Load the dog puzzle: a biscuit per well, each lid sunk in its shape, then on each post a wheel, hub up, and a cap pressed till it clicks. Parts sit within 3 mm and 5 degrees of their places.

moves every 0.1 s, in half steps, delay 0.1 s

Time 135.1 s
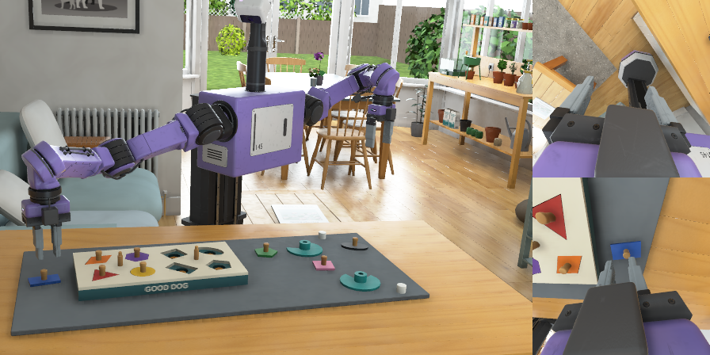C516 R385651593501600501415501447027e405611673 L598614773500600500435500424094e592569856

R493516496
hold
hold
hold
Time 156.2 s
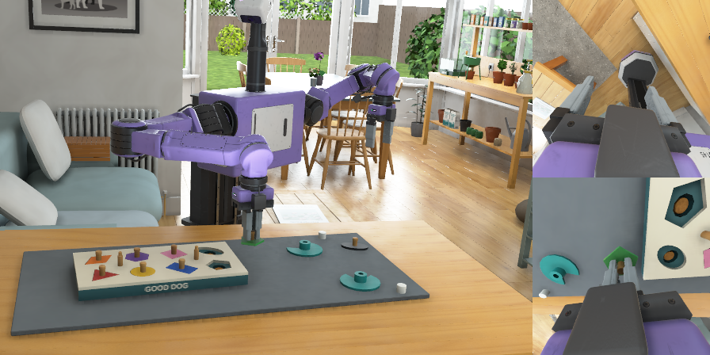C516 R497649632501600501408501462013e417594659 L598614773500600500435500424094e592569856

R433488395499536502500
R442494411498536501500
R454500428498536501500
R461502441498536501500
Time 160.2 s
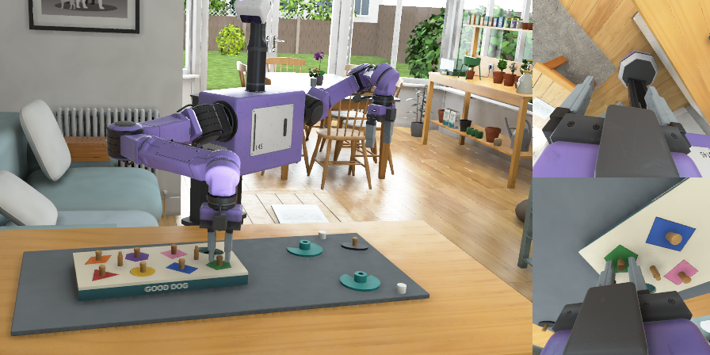C516 R482652610500600500400500501026e415596661 L598614773500600500435500424094e592569856

R532458522500486500500
R545466532500482500500
R560474541500480500500
R579482554500480500500
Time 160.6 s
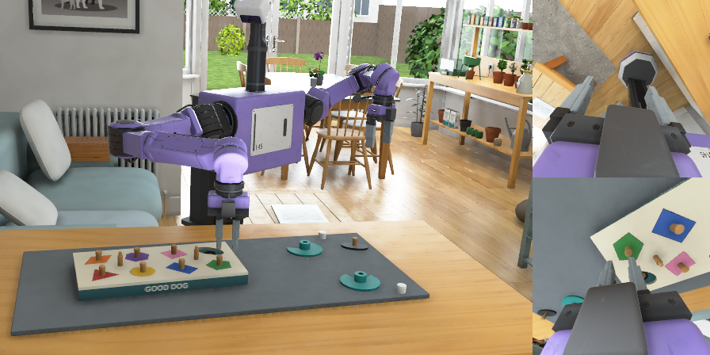C516 R487647613500600500400500494026e417595660 L598614773500600500435500424094e592569856

R597488567500480500500
R611492578500480500500
R619496584502480499500
R622500587502482499500e580460466
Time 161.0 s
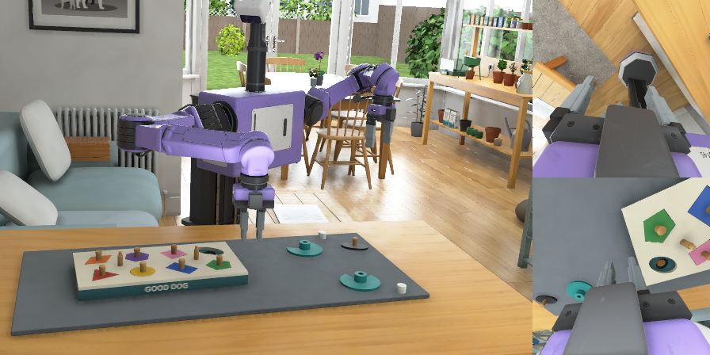C516 R502644623500600499402500483026e423589656 L598614773500600500435500424094e592569856

R622504587502482499500
R622506587500480500500
R624508586499480498500
R624508586501480498500
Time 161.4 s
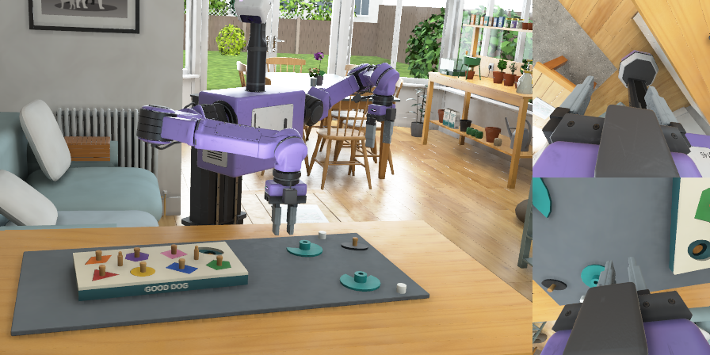C516 R524645638499600500404499471026e442581649 L598614773500600500435500424094e592569856

R624510586501480498500e620472489
R624510586501480498500e624480496
R624514586501480498500e626486504
R624514586501482498500e629488514
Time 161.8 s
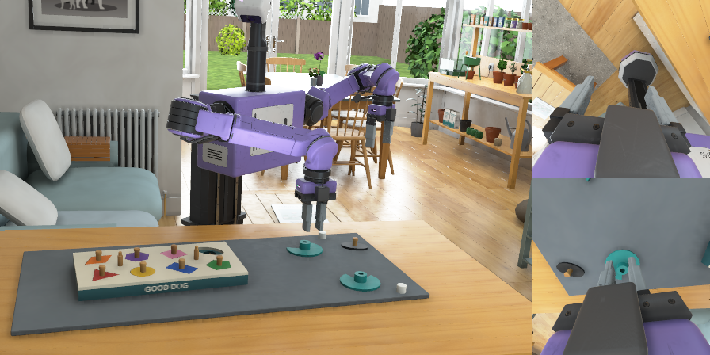C516 R544647652499600500408499461026e462576648 L598614773500600500435500424094e592569856

R624514586499482498500e630496522
R613514579499480498500e621504527
R598516569499480498500e602512526
R576516552501480498500
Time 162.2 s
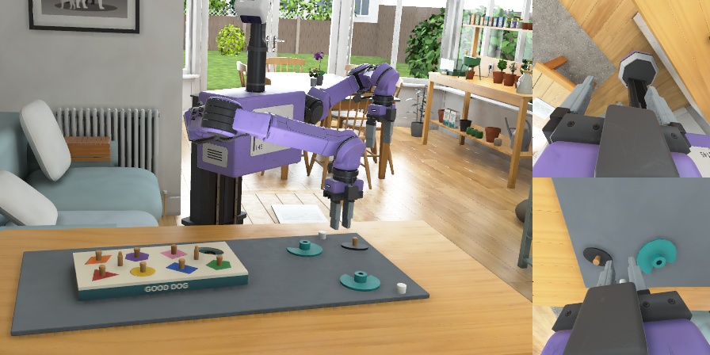C516 R562649665499600500413499451026e482576652 L598614773500600500435500424094e592569856

R555516538501480498500
R537518525501482498500
R524516516499486498500
R515516510499490498500
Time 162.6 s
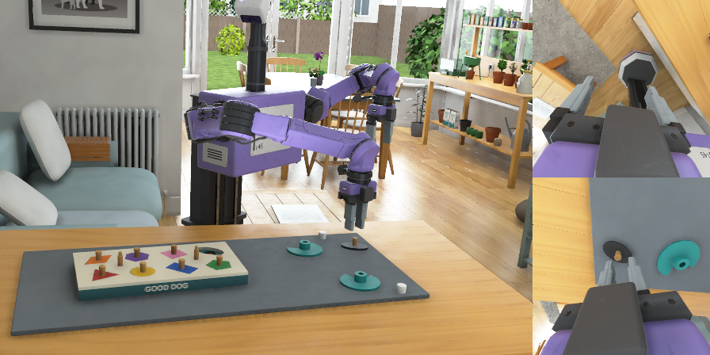C516 R570652670500600500418500443026e490578654 L598614773500600500435500424094e592569856

R508514506
R504512501
hold
hold
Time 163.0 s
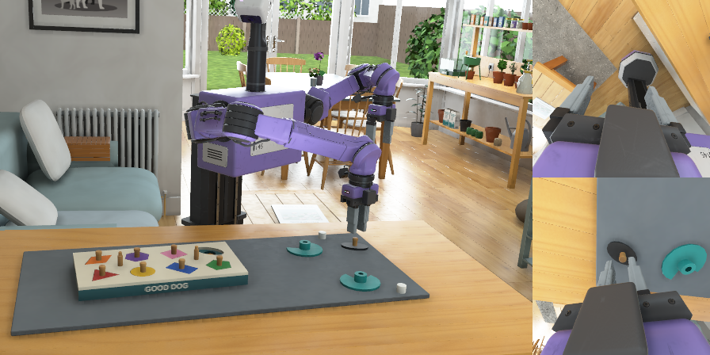C516 R571654671500600500420500441026e491579655 L598614773500600500435500424094e592569856

hold
hold
R498514499
R496530499
R496544499
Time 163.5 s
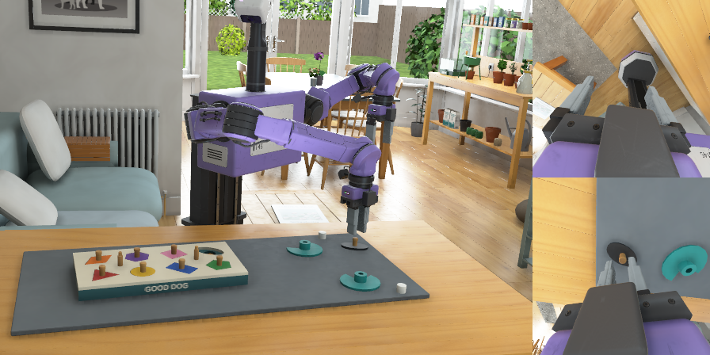C516 R571656670500600500419500441026e491580654 L598614773500600500435500424094e592569856

R498546499e508528498
R499538498
R500526500
R500514500500500500500
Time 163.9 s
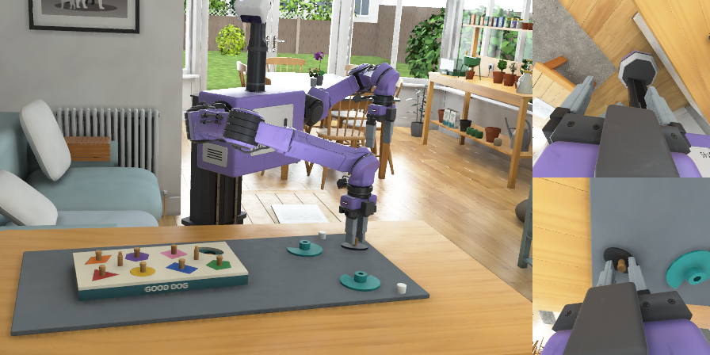C516 R570662670500600500420500441026e491583654 L598614773500600500435500424094e592569856

hold
hold
R500502500500500500474
hold
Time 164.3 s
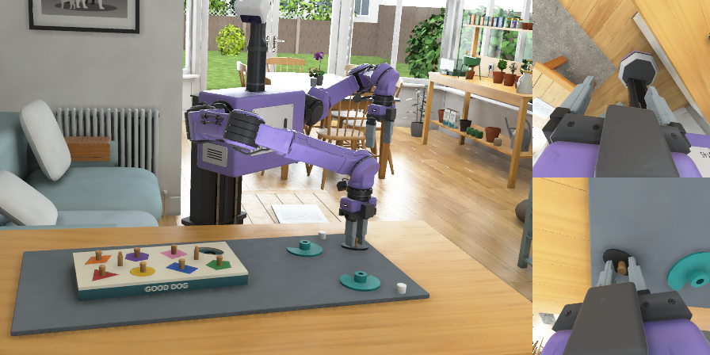C516 R570663670500600500420500441016e492584654 L598614773500600500435500424094e592569856

R500500500
hold
R498498499
R493486496
R486470494
R471452488
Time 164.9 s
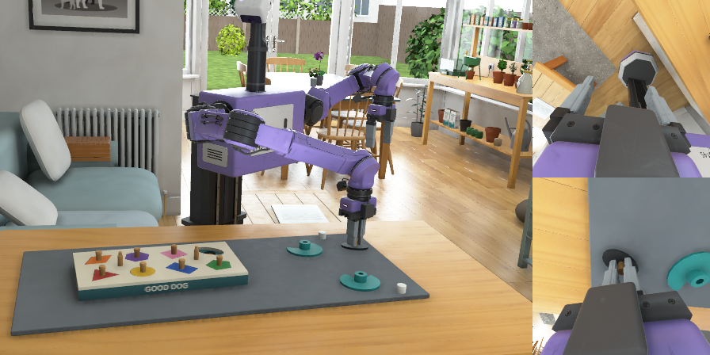C516 R570663670500600500420500441013e491583654 L598614773500600500435500424094e592569856

R455442482500502500500
R438442475500504500500e431472479
R421444467501506502500e416476477
R400452457501508502500e390484474
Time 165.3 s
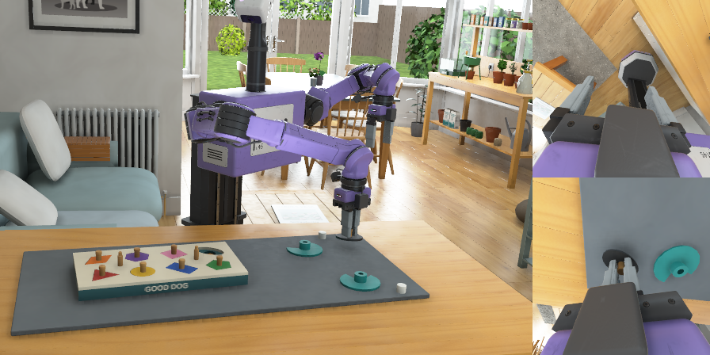C516 R563654667501600500419500441013e481578651 L598614773500600500435500424094e592569856

R380460448501508502500e372490478
R364470444501508502500e355500483
R358476442501506502500e350508493
R358482442501506502500e351520503
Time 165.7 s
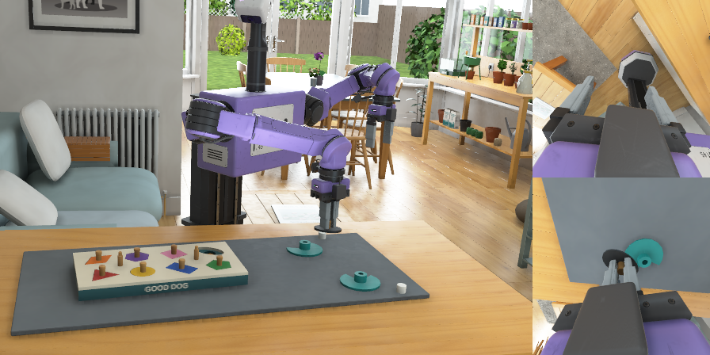C516 R544647659501600500416501445013e459577648 L598614773500600500435500424094e592570856

R357486440501506502500e350534514
R357490440501508502500e353548525
R357494440499508502500
R357498440499508502500
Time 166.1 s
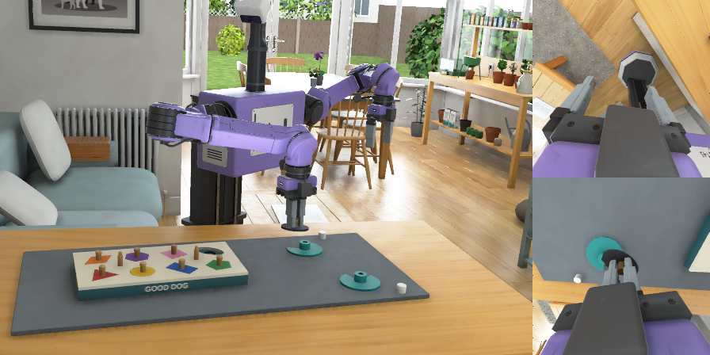C516 R522645650501600500415501448013e434584651 L598614773500600500435500424094e592570856

R357502440499506504500
R357504440501506504500
R358506442501506504500
R372508448501508502500
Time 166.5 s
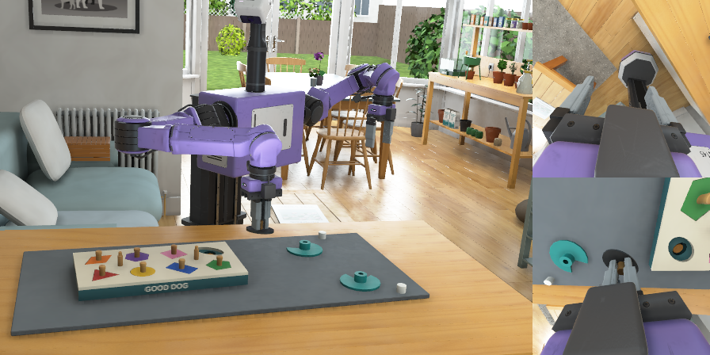C516 R499645641501600500413501451013e415596661 L598614773500600500435500424094e592570856

R389510456499508502500
R410512464499508502500e453536552
R428512469499508502500e464528542
R444514475e478516530
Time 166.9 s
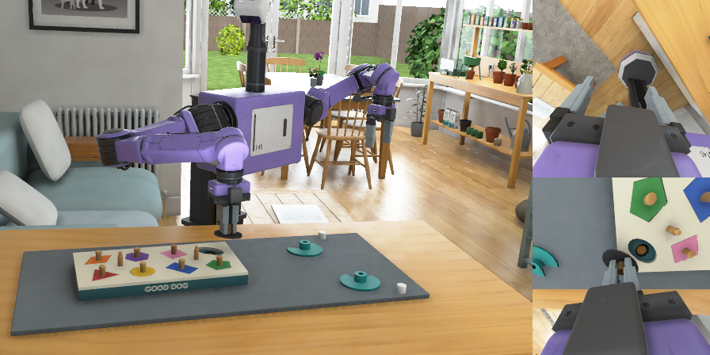C516 R483646634501600500411501454013e407603669 L598614773500600500435500424094e592570856

R457516482501506502500
R471518488
R481520493
R491518497500502500500
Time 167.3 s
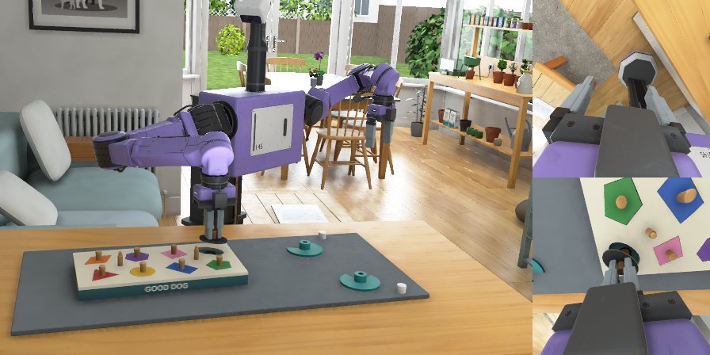C516 R475649631500600500410500457013e404606673 L598614773500600500435500424094e592569856

R496518499
R499512498
R500508500
hold
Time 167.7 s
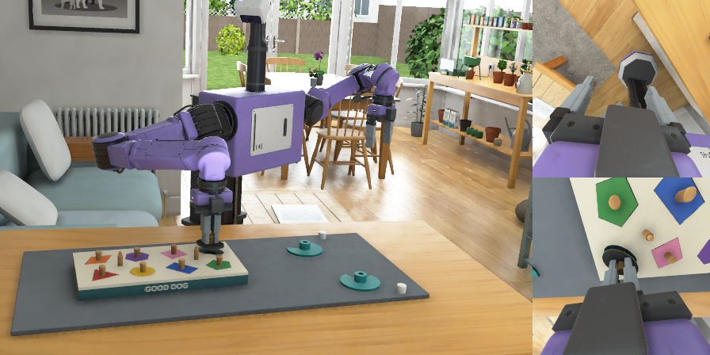C516 R474652631500600500409500458013e403607674 L598614773500600500435500424094e592569856

R500502500
hold
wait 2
R500506500
R498512501
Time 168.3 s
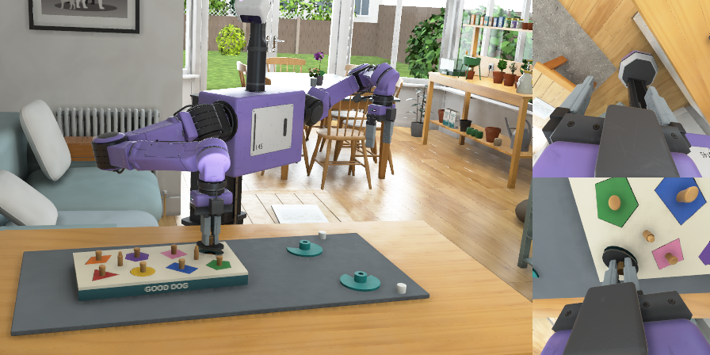C516 R474652630500600500409500458013e403607674 L598614773500600500435500424094e592569856

R498516501
R498516501
R500514500
R500514500
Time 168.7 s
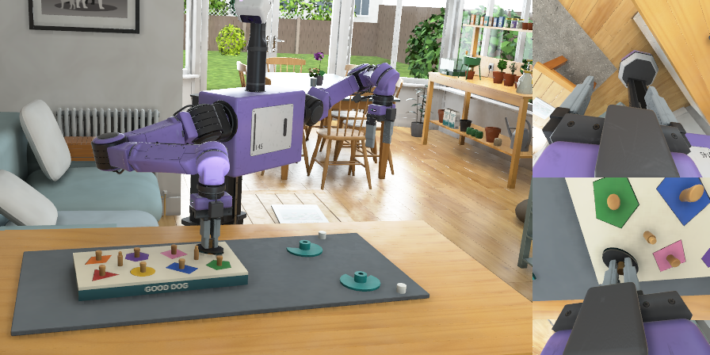C516 R474654631500600500409500458013e403607674 L598614773500600500435500424094e592569856

R500514500
R500512500
hold
hold
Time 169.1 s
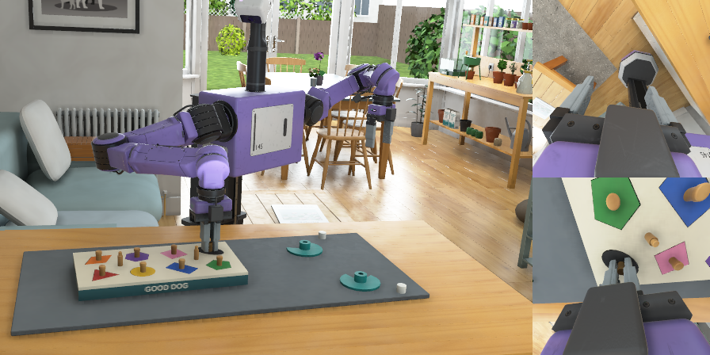C516 R474656631500600500409500458013e403607675 L598614773500600500435500424094e592569856

hold
hold
R500502500500500500513
hold
hold
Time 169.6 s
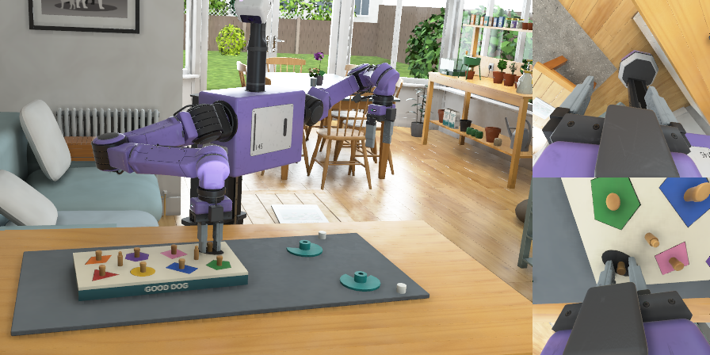C516 R474657630500600500409500458026e403607675 L598614773500600500435500424094e592569856

hold
R500490500
R500476500
R502462501500496500500
R508454506500490500500
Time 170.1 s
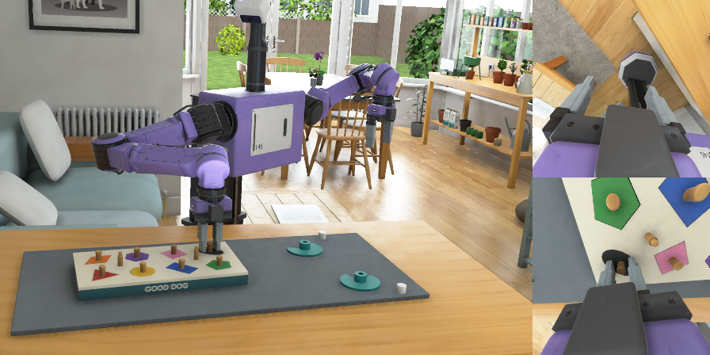C516 R474655630500600500409500458026e403607674 L598614773500600500435500424094e592569856

R520454511500480500515
R532462516500470500500
R549472523500464500500
R562480532500460500500
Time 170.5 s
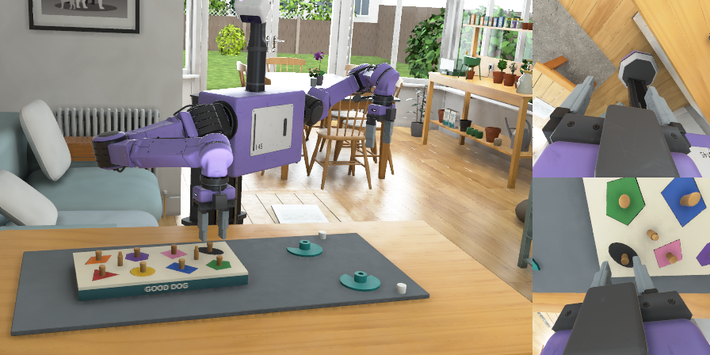C516 R476649632500600500413500450041e404605673 L598614773500600500435500424094e592569856

R581488541500460500500
R598494550500460500500
R616500559500460500500
R623504563500460500500
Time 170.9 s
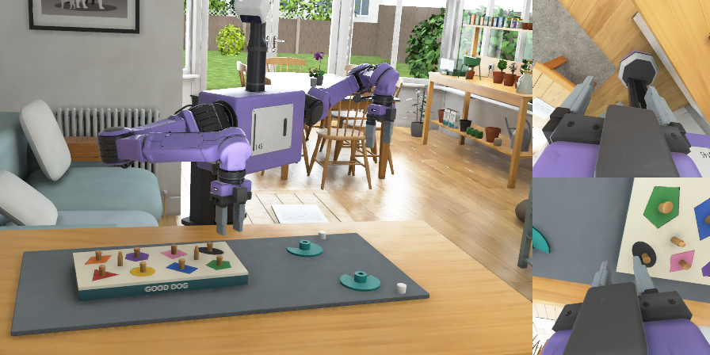C516 R490646638500600500428500431041e412598663 L598614773500600500435500424094e592569856

R628510564502458499500
R628512564502458499500
R628514564501458498500
R626516567499460498500
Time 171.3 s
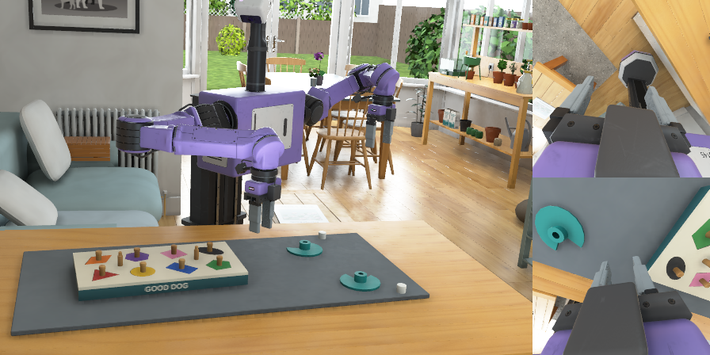C516 R510647648499600500446499416041e430586653 L598614773500600500435500424094e592569856

R616518561499460498500
R601520553501460498500
R578520539501460498500
R559520528501460498500
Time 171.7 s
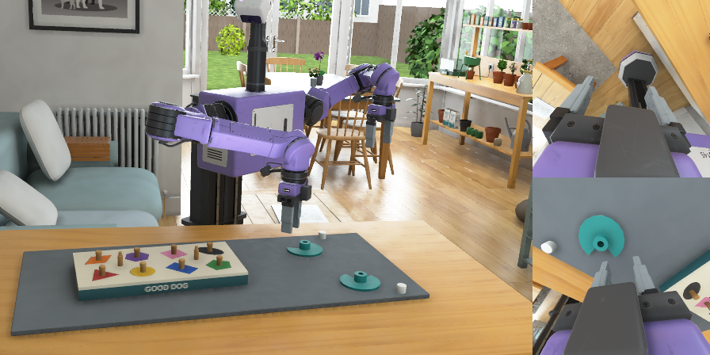C516 R527650657499600500463499407041e445580649 L598614773500600500435500424094e592569856

R539520520501462498500
R527520513499468498500
R515518508499478498500e513514496
R509516503499488498500
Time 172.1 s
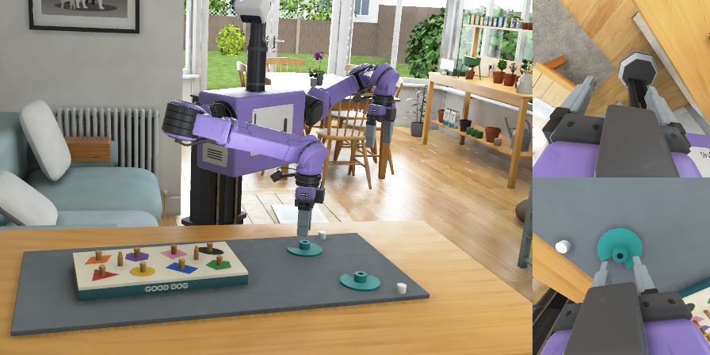C516 R535654661499600500485500401041e455579647 L598614773500600500435500424094e592569856

R502512501
hold
hold
hold
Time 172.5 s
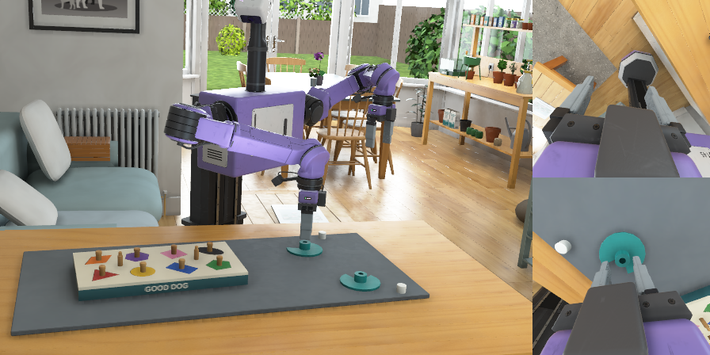C516 R536655661500600500489500401041e455580647 L598614773500600500435500424094e592569856

hold
R499512498
R498526499
R498538499
R498538499
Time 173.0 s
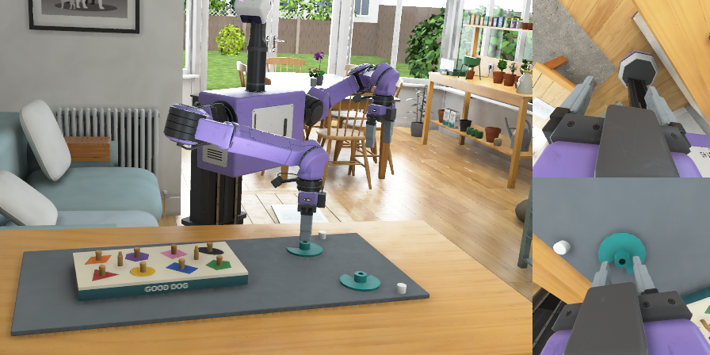C516 R535657661500600500489500401041e455581647 L598614773500600500435500424094e592569856

R498532501
R500524500
hold
R500506500
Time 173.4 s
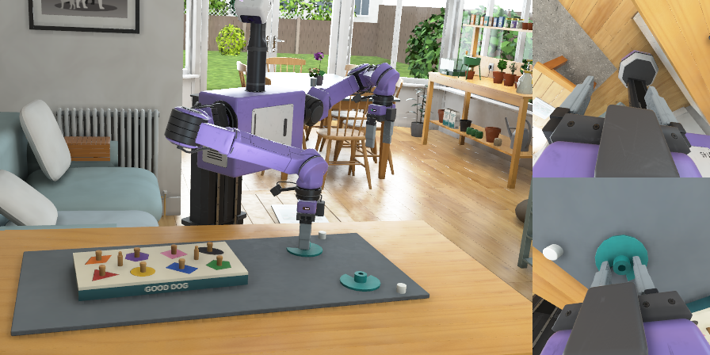C516 R535662661500600500488500401041e456583647 L598614773500600500435500424094e592569856

hold
R498500501500500500460
hold
hold
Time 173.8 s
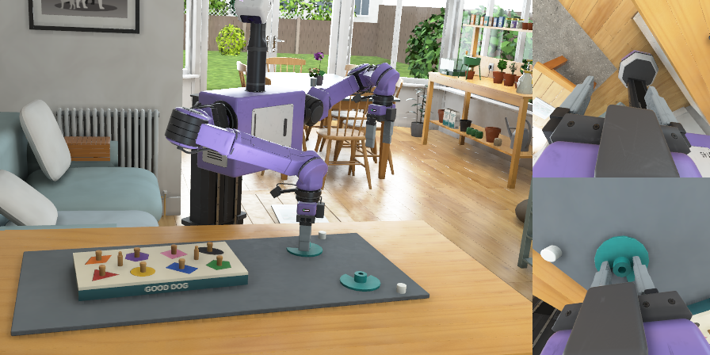C516 R535663661500600500488500401040e456583647 L598614773500600500435500424094e592569856

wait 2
R500496500
R500492500
R500486500500510500500
R500482500500520500500
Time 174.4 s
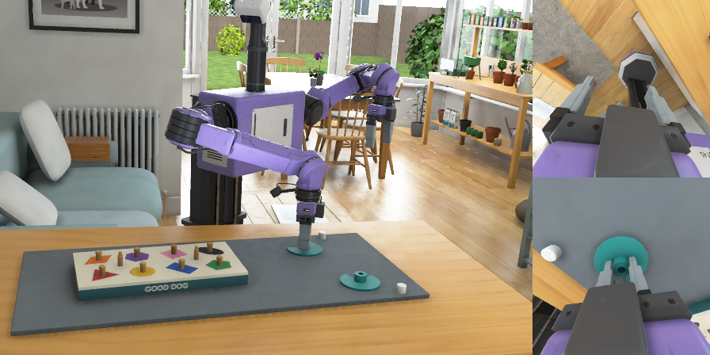C516 R535663661500600500488500401028e456583647 L598614773500600500435500424094e592569856

R500478500500534500500
R500476500500542500500e494490502
R495476497500548500500
R489474493500550500500
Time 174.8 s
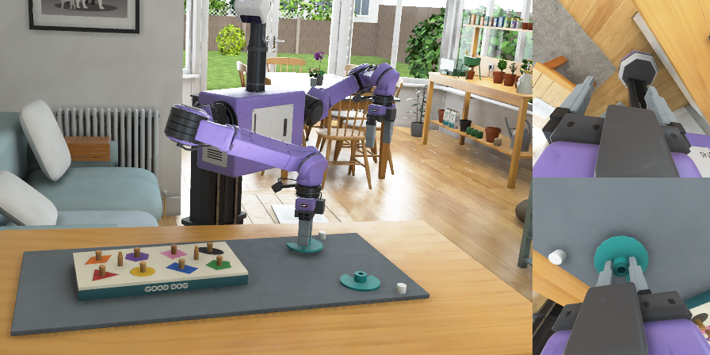C516 R535659661500600500471500404028e455581647 L598614773500600500435500424094e592569856

R479472485500550500500
R469472480500550500500
R458470471500550500500
R445472464500552500500
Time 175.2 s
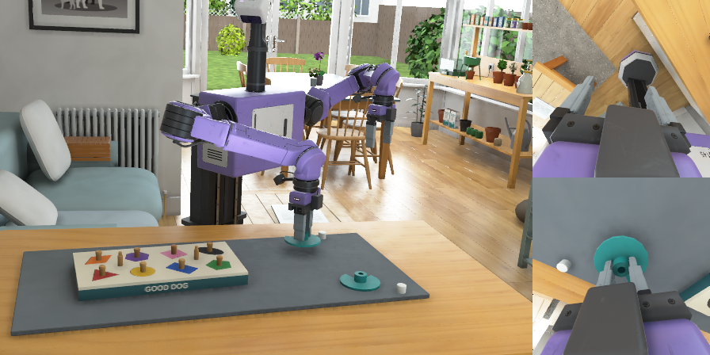C516 R532655659500600500446500416028e450579648 L598614773500600500435500424094e592569856

R429472452500552500500e414520513
R414474444500552500500
R404474437501552502500
R399476434501552502500
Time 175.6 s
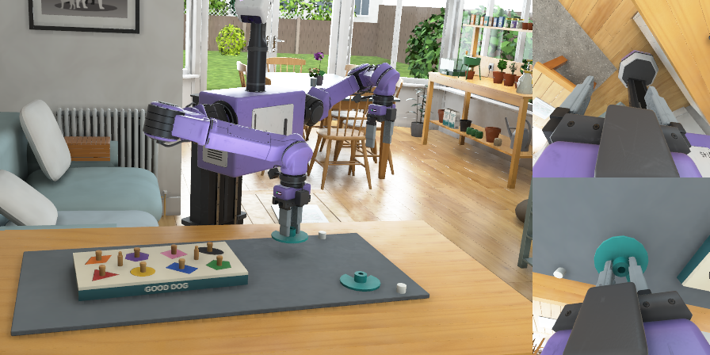C516 R521650651501600500424501435028e435583651 L598614773500600500435500424094e592569856

R399476434501550502500
R401478434501550502500
R401478434501550502500
R398480432499552502500
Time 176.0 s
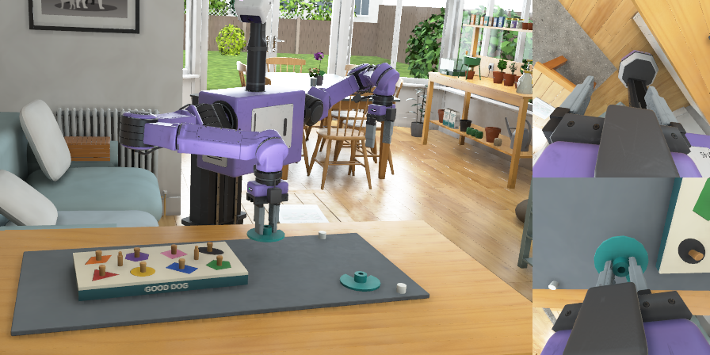C516 R507647642501600500410501456028e424589655 L598614773500600500435500424094e592569856

R398482432499552502500
R398484432499552502500
R398484432501552502500
R401484434501550502500
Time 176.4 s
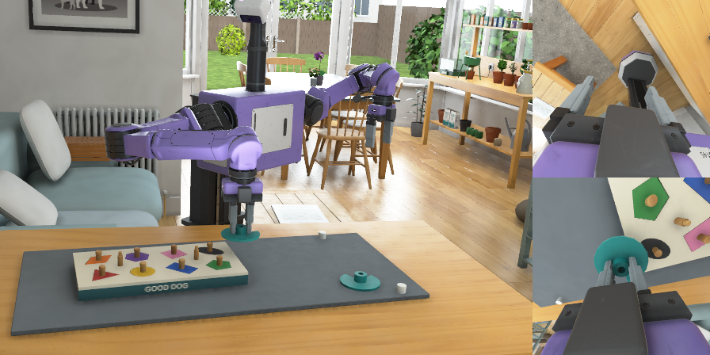C516 R491644632501600500401501483028e413598663 L598614773500600500435500424094e592569856

R410486441500552500500
R422488448499552502500
R437492458499552502500
R450492467499550502500
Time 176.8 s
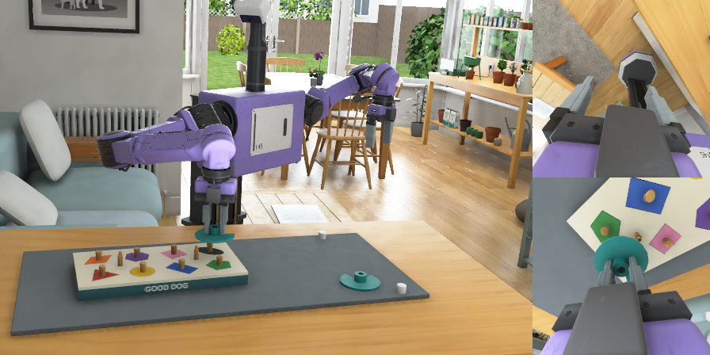C516 R476642622501600501401501512028e408604668 L598614773500600500435500424094e592569856

R461494474498550501500
R471498481500550500500
R480502487500548500500
R487504491500542500500
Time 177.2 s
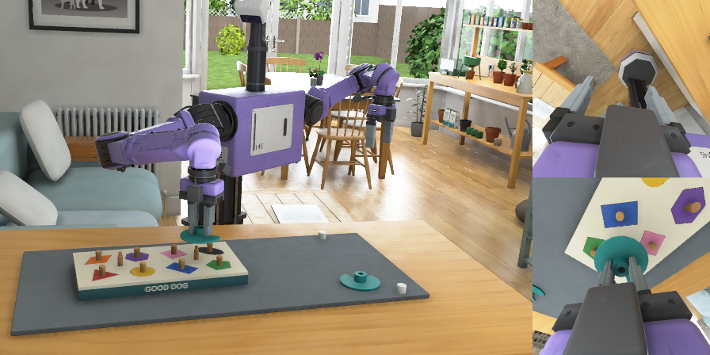C516 R469641617500600500409500542028e406605670 L598614773500600500435500424094e592569856

R494508495500532500500
R498512499500522500500
R500514500
R500514500
